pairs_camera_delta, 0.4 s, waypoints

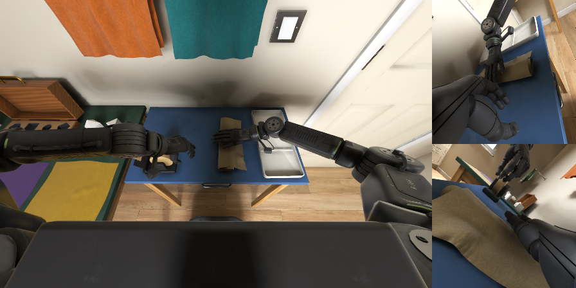R 62 12 637, -38 48 79, -92 -23 -30, 25, tips 47 87 64, 22 120 81, 4 129 86, -15 121 82, -33 103 72. L -109 49 499, 0 53 85, -82 48 -30, 30, tips 13 -18 104, 20 -61 105, 5 -60 105, -9 -34 55, -18 -32 50. Base. Head 0 58. Camera 1336, 0 -53 -85

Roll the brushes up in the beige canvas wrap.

R: position x=+22 y=-5 z=-10 rotation rx=+0.0 ry=+1.2 rz=-0.8 grip=+1 thumb thumb_x=+1 thumb_y=+0 thumb_z=+0 index index_x=+0 index_y=+0 index_z=+0 middle middle_x=+0 middle_y=+0 middle_z=+0 ring ring_x=-1 ring_y=-1 ring_z=+1 little little_x=+0 little_y=+1 little_z=-1 | L: position x=+0 y=+0 z=+0 grip=-1 thumb thumb_x=+0 thumb_y=+0 thumb_z=+0 index index_x=+0 index_y=+0 index_z=+0 middle middle_x=+0 middle_y=+0 middle_z=+0 ring ring_x=+0 ring_y=+0 ring_z=+0 little little_x=+0 little_y=+0 little_z=+0 | base forward=+0 left=+0 turn_left=+0.0
